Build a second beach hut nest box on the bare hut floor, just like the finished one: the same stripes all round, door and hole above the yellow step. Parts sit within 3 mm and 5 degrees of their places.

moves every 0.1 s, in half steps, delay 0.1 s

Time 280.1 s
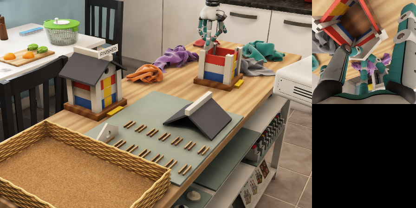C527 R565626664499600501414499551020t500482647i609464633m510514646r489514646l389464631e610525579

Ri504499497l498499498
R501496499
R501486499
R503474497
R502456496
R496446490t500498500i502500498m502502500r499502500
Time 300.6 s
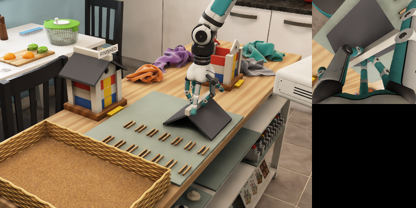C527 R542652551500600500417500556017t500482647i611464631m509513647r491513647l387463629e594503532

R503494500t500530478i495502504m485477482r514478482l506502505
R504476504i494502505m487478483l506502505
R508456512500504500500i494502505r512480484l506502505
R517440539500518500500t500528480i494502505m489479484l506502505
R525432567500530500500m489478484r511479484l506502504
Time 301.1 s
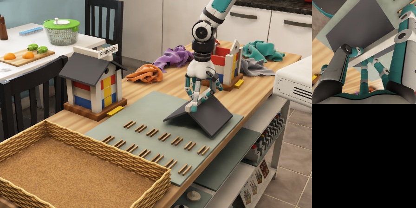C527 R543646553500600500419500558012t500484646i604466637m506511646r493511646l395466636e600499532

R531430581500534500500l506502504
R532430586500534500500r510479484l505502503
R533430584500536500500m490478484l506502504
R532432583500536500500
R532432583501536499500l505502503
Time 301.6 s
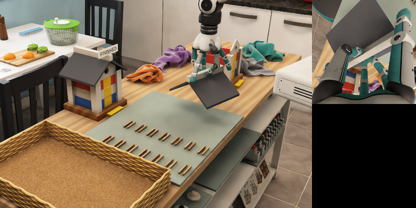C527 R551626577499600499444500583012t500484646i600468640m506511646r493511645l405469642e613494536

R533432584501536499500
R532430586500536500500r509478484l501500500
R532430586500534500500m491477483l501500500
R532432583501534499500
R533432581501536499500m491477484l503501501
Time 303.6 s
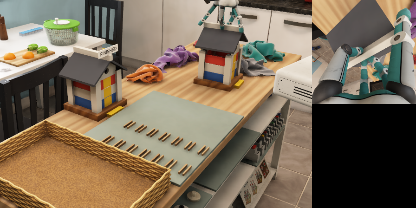C527 R579611656499600500551501586012t500483646i600468640m507511646r493511645l410471645e619510570

Rm495476485r505477486
hold
R501496499
hold
R503496497
R502496496
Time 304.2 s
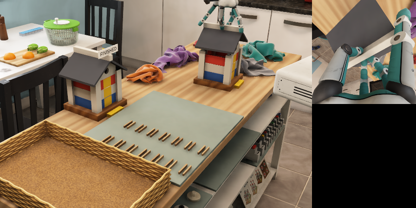C527 R579610656500600500551500586012t500483646i600468640m507511646r493511646l410471645e619510570

Rm496476485r504477485
hold
hold
R503500500
R504504502500500503500m497476485r503477486
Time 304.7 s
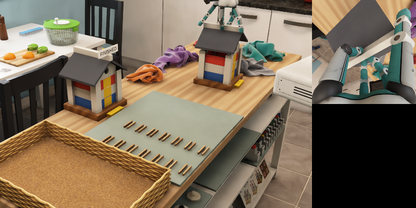C527 R579611656500600500551500586012t500483646i600468640m507511646r493511645l410471645e619510570

R506506500
R504506499
R503506500499498501500
R501508499
R501514499
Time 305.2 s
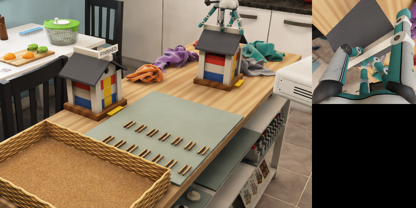C527 R579613657499600499550502587012t500483646i600468640m507511646r493511645l410471645e619511571

R501518499t500530478m498476486r502477486
R501516499
R503512497
R503508497
R501506499t500523485m495483490r505484490
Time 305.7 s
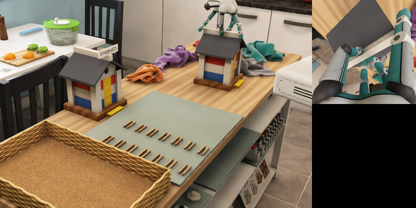C527 R579618656498600499550501587012t500483646i600468640m507511646r492511645l410471645e619513572

Rt500508495m499494497r500494497
Rt500499500m501500500r499500500
Rm501500500r499500500
Rm501501500r499500500
Rt500500499r499500500
Rt500498499m502502499r498502499
Rt500493500i504499497m507507500r494507500l492497496
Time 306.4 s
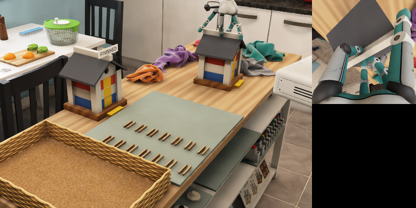C527 R579618657498600499550501587017t500480646i600468640m508513646r492513646l410471645e619513573

Rt500491500i506498495m508509500r492510500l485495491
Rt500494501i509497493m506507501r494507501l484495490
Rt500499500i509497492r497504501l486496490
Ri507497494l490497492
Ri505498496l493498494
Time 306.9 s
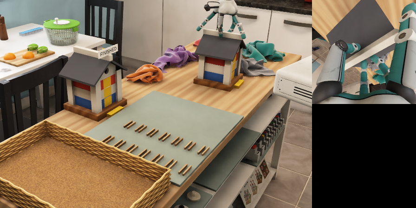C527 R579618657498600499550501587036t500473647i609465633m515521646r485521646l393466634e619513573

Rt500501500
Rl497499498
Ri501500499
hold
R503496497
R503486497i502499498
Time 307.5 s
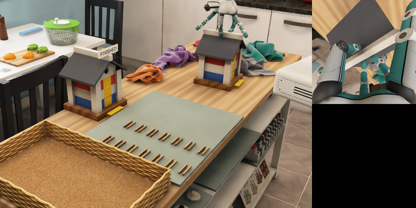C527 R579618656498600499550501587036t500474646i611464631m515521646r484521647l387464629e619513572

R503474497
R504456496
R507442487t500498500i501500499m501502500r499502500
R519446457t500494500m503505500r497504500
R533458424t500491500m505507500r495507500
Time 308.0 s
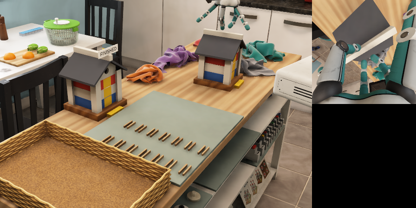C527 R582606650498600499550501587042t500471646i612464630m517523646r483523647l387464629e622506566

R542464408t500489500m507509500r494509500
R543466406t500489500i502499498m507510500r493510500
R545466408t500489500m507510500r493510500
R545466408t500489500m507510500r493510500
R542468410t500489500i501500499m507510500r493510500
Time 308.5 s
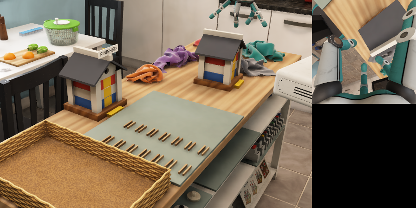C527 R593598627498600500550501587072t500455646i613463629m526536646r474536647l387464629e632491544

R537470417t500492500
R528478440t500495500
R519486462m502502500r498502500
R510494482
hold
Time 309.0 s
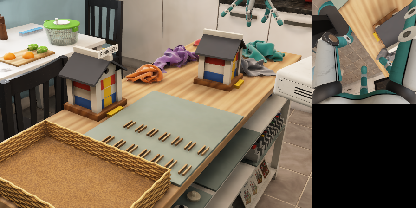C527 R599593613498600500550501587089t500447646i613463629m531542646r469543647l387464629e638486530

hold
hold
hold
hold
hold
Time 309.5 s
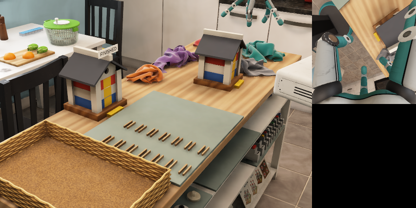C527 R599593613498600499550501587089t500447646i613463629m531543646r469543647l387464629e638487530

hold
hold
hold
hold
hold
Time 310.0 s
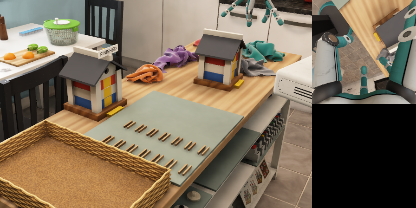C527 R599593613498600499550501587089t500447647i613463629m531543646r469543647l387464629e638487530

done
